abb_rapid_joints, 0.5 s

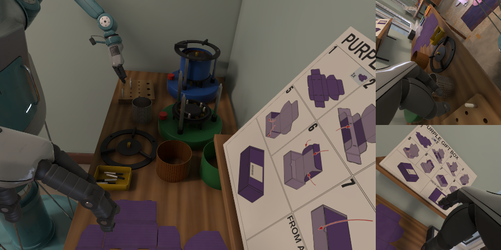R joints 105 77 -64 106 -105 75 -151, 523 -408 445, 29 0 -96, 96 0 29, 96, tips 15 -12 123, 21 106 124, 4 106 125. L joints 55 108 -80 125 121 -27 -83, 325 404 129, 26 12 -96, -39 92 1, 7, tips 15 -31 125, 15 -63 125, 6 -43 74. Torso joints 304. Base. Camera 654 -555 710, -3 78 -63, 99 12 10
T_ROB_R: MoveAbsJ [105.3,77.0,-63.7,106.3,-104.7,74.6,-151.0], vmax, fine, tool0;
T_ROB_R: g_MoveTo 96.0;
T_ROB_R: Set_thumb [15.0,-12.0,123.1];
T_ROB_R: Set_index [21.2,105.6,124.3];
T_ROB_R: Set_middle [4.1,106.3,125.3];
T_ROB_L: MoveAbsJ [55.2,108.4,-80.1,124.9,121.3,-27.0,-83.2], vmax, fine, tool0;
T_ROB_L: g_MoveTo 7.1;
T_ROB_L: Set_thumb [15.2,-30.9,124.6];
T_ROB_L: Set_index [15.4,-62.7,125.0];
T_ROB_L: Set_middle [6.3,-43.4,74.3];
Set_torso [303.9];
Set_base [0.0,0.0,0.0];

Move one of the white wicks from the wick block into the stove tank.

T_ROB_R: MoveAbsJ [105.4,76.9,-63.7,106.3,-104.7,74.6,-151.0], vmax, fine, tool0;
T_ROB_L: MoveAbsJ [59.1,111.1,-85.3,124.1,128.6,-28.9,-94.6], vmax, fine, tool0;
T_ROB_L: g_MoveTo 7.3;
T_ROB_L: Set_thumb [15.2,-30.3,124.5];
T_ROB_L: Set_index [15.2,-63.2,125.1];
T_ROB_L: Set_middle [6.3,-43.2,74.2];
Set_base [-0.1,0.2,0.0];
